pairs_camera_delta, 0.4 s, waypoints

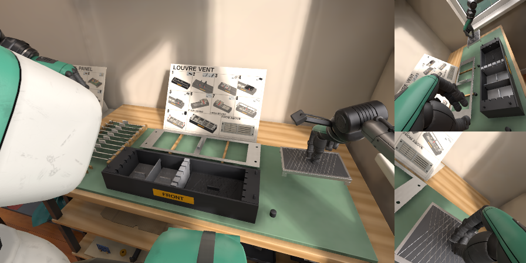R 331 73 594, 3 82 57, 28 -55 78, 0, tips 14 40 125, 24 54 126, 6 55 125, -10 40 58, -21 40 52. L -343 -83 586, 21 82 53, -97 25 1, 14, tips 15 -32 124, 24 -61 126, 7 -61 125, -10 -40 66, -21 -39 59. Base. Camera 499, -1 -85 -52

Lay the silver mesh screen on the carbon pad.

R: position x=-84 y=-14 z=-20 rotation rx=+0.0 ry=+0.0 rz=-0.1 thumb thumb_x=+2 thumb_y=+16 thumb_z=-6 index index_x=-2 index_y=-9 index_z=-4 middle middle_x=+0 middle_y=-6 middle_z=-3 ring ring_x=+0 ring_y=+1 ring_z=-1 little little_x=+0 little_y=+1 little_z=-1 | L: position x=+0 y=+0 z=+0 grip=+1 thumb thumb_x=+0 thumb_y=+0 thumb_z=+0 index index_x=+0 index_y=+0 index_z=+0 middle middle_x=+0 middle_y=+0 middle_z=+0 ring ring_x=+0 ring_y=-1 ring_z=-1 little little_x=+0 little_y=+0 little_z=+0
